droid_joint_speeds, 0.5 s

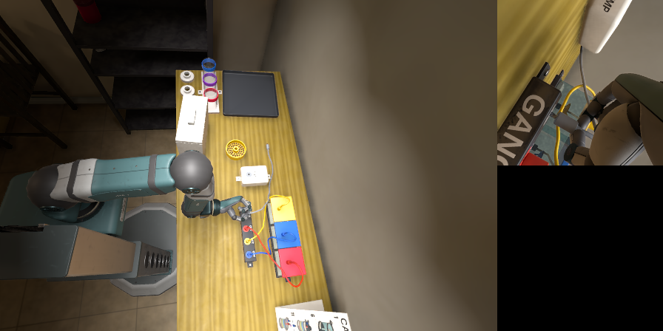R joints 88 68 122 -90 -79, 49 -527 870, -56 -78 -26, 81 -59 4, 0, tips 17 37 106, 19 53 107, 7 45 63. Torso joints 718. Base. Camera -133 -382 1818, 39 -14 -91, -4 -99 14

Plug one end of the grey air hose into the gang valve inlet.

[0.00, 0.04, -0.04, 0.00, 0.00, 1.00, 0.000, 0.000, 0.000, 0.000, 0.000, 0.000, 0.000, 0.000, 0.000, 0.000, 0.000, 0.000, 0.000]
